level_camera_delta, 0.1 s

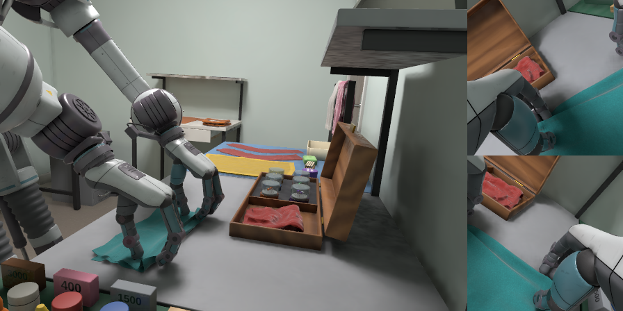R -128 292 522, 10 100 -1, 98 -10 -19, 31, tips 21 32 154, 30 83 154, 5 83 154. L -78 296 721, 0 100 -1, -96 0 28, 21, tips 22 -38 152, 30 -78 153, 6 -80 153. Camera 1096, 1 22 98, 100 -6 0

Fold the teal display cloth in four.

R499504499500500500505t500494501i500501500m500500500 L500503500500500501506t500506500i500498501m500499500
